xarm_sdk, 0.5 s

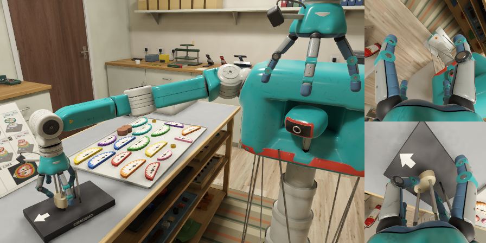R 505 -630 86, -1 -1 -100, -96 28 1, 33, tips 0 -22 122, 75 0 122, 0 24 122, -75 0 122. L 419 -19 457, 0 0 -100, 0 -100 0, 126, tips 0 73 123, 73 0 123, 0 -73 123, -73 0 123. Base. Camera 933 -17 550, -84 -41 -35, -44 90 1
right.set_servo_cartesian([505.3, -630.3, 86.1, 179.7, -0.4, -106.5])
right.set_gripper_position(221)
right.move_thumb(0.0, -22.4, 121.6)
right.move_index(75.1, 0.0, 121.9)
right.move_middle(0.0, 23.7, 122.2)
right.move_ring(-75.2, 0.0, 121.5)
left.set_servo_cartesian([418.6, -18.7, 457.1, 179.8, 0.0, 0.0])
left.set_gripper_position(850)
left.move_thumb(0.0, 72.7, 123.1)
left.move_index(72.8, 0.0, 123.1)
left.move_middle(0.0, -72.8, 123.1)
left.move_ring(-72.8, 0.0, 123.1)
base.move(0.0, 0.0, 0.0)

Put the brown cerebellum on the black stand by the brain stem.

right.set_servo_cartesian([505.5, -630.4, 86.1, 180.0, -0.2, -106.5])
right.set_gripper_position(272)
right.move_thumb(0.0, -26.6, 122.6)
right.move_index(91.4, 0.0, 112.4)
right.move_middle(0.0, 26.3, 123.2)
right.move_ring(-92.8, 0.0, 111.6)
left.set_servo_cartesian([418.5, -18.8, 457.1, 179.8, 0.0, 0.0])
